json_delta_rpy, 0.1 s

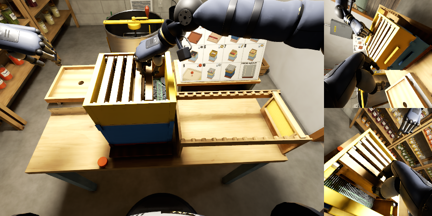R 533 28 347, 17 3 -98, -2 100 2, 7, tips 15 31 124, 15 63 125, 6 45 64, -10 42 56, -22 42 51. L 528 335 401, 43 0 -90, -1 100 0, 22, tips 15 -21 124, 15 -73 126, 6 -44 74, -10 -40 66, -22 -39 59. Base. Camera 124 -2 703, 59 -2 -81, -3 -100 0

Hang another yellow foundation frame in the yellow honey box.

{"right": {"position": {"x": 0.0, "y": 0.0, "z": -2.7}, "grip": 0.00}}
